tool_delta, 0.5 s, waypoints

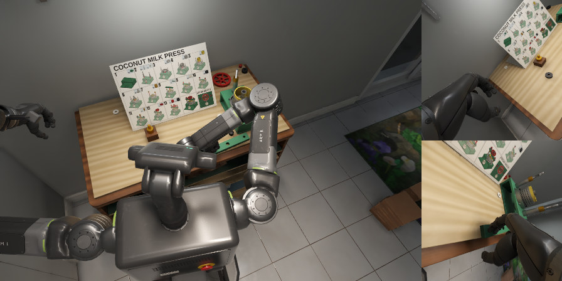R 5 932 546, 30 95 -8, 28 0 96, 48, tips 15 14 125, 24 74 126, 6 80 125, -10 40 66, -21 39 60. L -509 659 475, 1 100 0, 1 0 -100, 28, tips 15 -25 125, 24 -68 126, 6 -68 125, -10 -40 66, -22 -39 59. Base. Camera 977, 1 83 55, 100 -1 0

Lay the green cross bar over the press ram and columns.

R485515485501501499502t500501500i500504500r500500500l500500500 L500499500500500500501t500500500i500500500m500500500r500500500l501500499 B500500500
